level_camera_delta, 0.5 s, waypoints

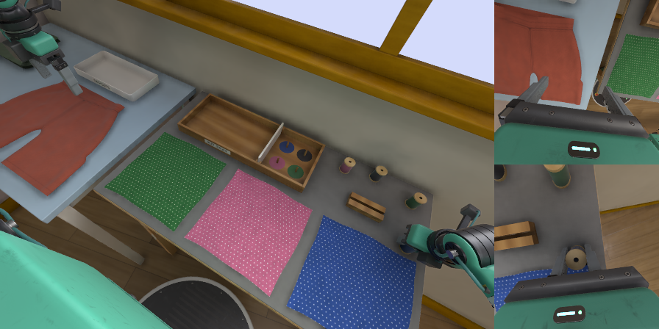R 465 590 161, 16 95 28, 87 0 -50, 32. L -453 390 501, 0 100 0, 86 0 -51, 110. Base. Camera 609, 5 83 56, 100 -6 0

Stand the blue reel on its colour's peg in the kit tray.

R498458503500500500468 L499500501 B500500500
